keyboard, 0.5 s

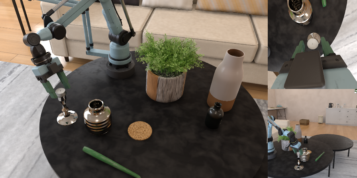R -289 580 698, 35 91 -22, -53 0 -85, 60. Camera 1159, 0 63 77, 100 0 0

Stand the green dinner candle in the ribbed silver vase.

> d1 r26 s9
